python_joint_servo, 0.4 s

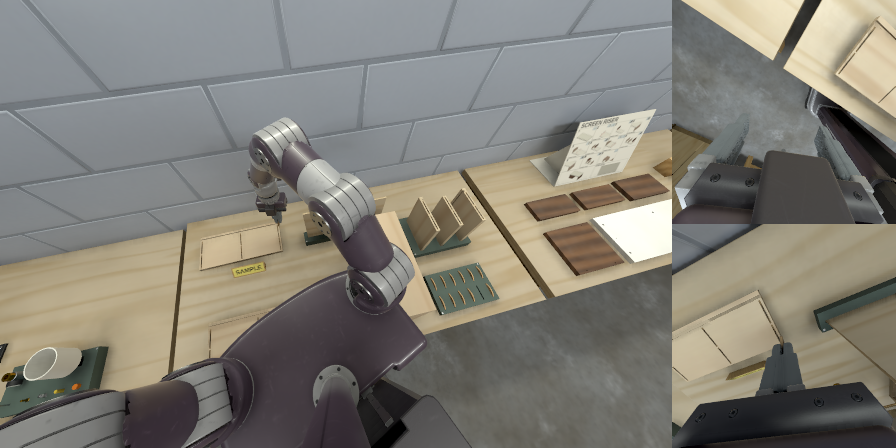R joints -10 45 23 80 4 35 -141, 487 -106 946, -6 3 -100, -54 -84 1, 3. L joints 81 12 28 122 0 18 -81, 104 463 1025, 0 0 -100, 1 -100 0, 94. Torso joints 819. Base. Head -34 60. Camera -3 -36 1678, 41 -28 -87, -57 -82 0
right.servo_j([-0.170, 0.790, 0.401, 1.391, 0.067, 0.615, -2.456])
right.gripper.move(0.003)
left.servo_j([1.417, 0.204, 0.496, 2.132, 0.008, 0.307, -1.418])
left.gripper.move(0.094)
torso.move(0.819)
base.move(0.000, 0.000, 0.000)
head.move(-0.601, 1.050)

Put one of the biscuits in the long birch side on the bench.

right.servo_j([-0.237, 1.127, 0.362, 1.092, -0.094, 0.489, -2.472])
right.gripper.move(0.000)
left.servo_j([1.419, 0.204, 0.496, 2.133, 0.008, 0.307, -1.420])
